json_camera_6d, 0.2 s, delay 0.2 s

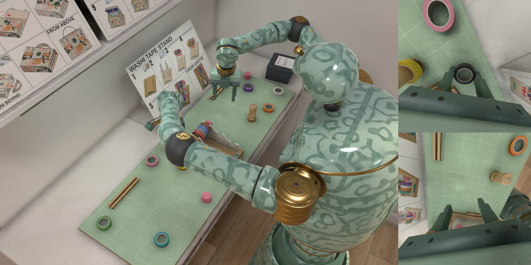R 96 -137 1370, 0 69 73, 99 11 -11, 60. L -98 41 1361, 1 69 73, -26 -70 67, 45. Base. Camera 1048, 0 -68 -73
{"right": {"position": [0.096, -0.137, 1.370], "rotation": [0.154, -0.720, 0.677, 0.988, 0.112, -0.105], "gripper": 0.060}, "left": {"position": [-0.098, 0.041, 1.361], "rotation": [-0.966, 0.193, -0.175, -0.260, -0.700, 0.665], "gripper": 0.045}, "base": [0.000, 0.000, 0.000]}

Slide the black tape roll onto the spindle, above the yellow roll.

{"right": {"position": [0.096, -0.137, 1.370], "rotation": [0.153, -0.719, 0.678, 0.988, 0.111, -0.106], "gripper": 0.060}, "left": {"position": [-0.098, 0.027, 1.343], "rotation": [-0.966, 0.192, -0.175, -0.260, -0.700, 0.665], "gripper": 0.035}, "base": [0.000, 0.000, 0.000]}
